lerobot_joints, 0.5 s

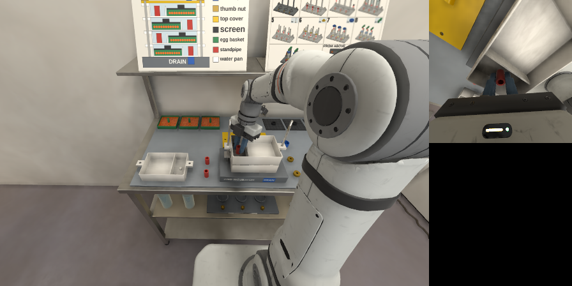R joints -5 6 114 8 67 48, 452 66 131, -12 12 -99, -72 -69 0, 19. Torso joints 386. Base. Head 1 43. Camera 7 152 572, 73 2 -68, 2 -100 0
{"j1.pos": -5.4, "j2.pos": 5.9, "j3.pos": 113.6, "j4.pos": 8.3, "j5.pos": 66.9, "j6.pos": 48.0, "grip.pos": 17, "t1.pos": 385.5, "forward.pos": 0.0, "left.pos": 0.0, "turn_left.pos": 0.0, "pan.pos": 1.4, "tilt.pos": 43.1}

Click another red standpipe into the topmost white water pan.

{"j1.pos": -5.3, "j2.pos": 6.2, "j3.pos": 113.8, "j4.pos": 8.4, "j5.pos": 66.3, "j6.pos": 48.3, "grip.pos": 31, "t1.pos": 385.6, "forward.pos": 0.0, "left.pos": 0.0, "turn_left.pos": 0.0, "pan.pos": 1.4, "tilt.pos": 43.1}
